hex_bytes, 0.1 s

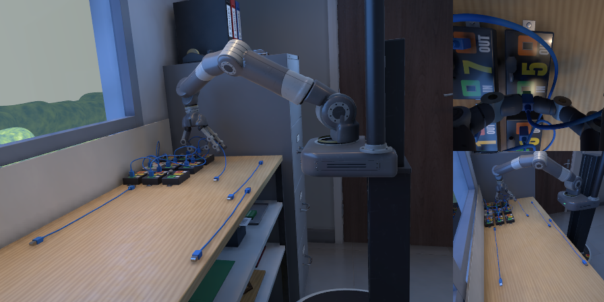R -148 314 1666, 8 100 -1, 95 -8 -29, 9, tips 0 -18 158, 30 108 170, 0 14 159, -30 99 175. Base. Camera 378, -2 19 98, 100 9 0

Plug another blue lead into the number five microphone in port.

8017FB8497FC7F680EFFF800800800800800800800800800800800800800800800
